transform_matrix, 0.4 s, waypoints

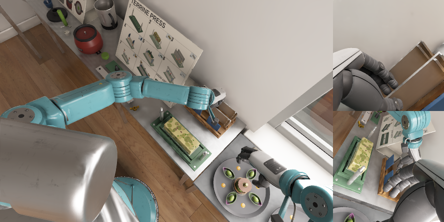R 481 -244 203, 0 0 -100, 35 94 0, 55, tips 15 12 124, 24 81 125, 6 82 125. L 639 -7 81, 8 0 -100, -100 1 -8, 16, tips 15 -32 125, 24 -62 125, 6 -62 125. Base. Camera 233 -136 788, 31 31 -90, 73 -68 2
right matrix: -0.938 0.346 -0.001 0.481 0.346 0.938 0.000 -0.244 0.001 0.000 -1.000 0.203; gripper: 0.055; thumb: 0.015 0.012 0.124; index: 0.024 0.081 0.125; middle: 0.006 0.082 0.125
left matrix: -0.011 -0.997 0.080 0.639 -1.000 0.011 0.000 -0.007 0.000 -0.080 -0.997 0.081; gripper: 0.016; thumb: 0.015 -0.032 0.125; index: 0.024 -0.062 0.125; middle: 0.006 -0.062 0.125
base: 0.000 0.000 0.000

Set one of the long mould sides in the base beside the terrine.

right thumb: 0.015 0.011 0.124; index: 0.023 0.082 0.125
left matrix: -0.011 -0.997 0.080 0.640 -1.000 0.011 -0.001 -0.007 0.000 -0.080 -0.997 0.081; gripper: 0.000; thumb: 0.015 -0.041 0.125; index: 0.024 -0.054 0.125; middle: 0.006 -0.054 0.125
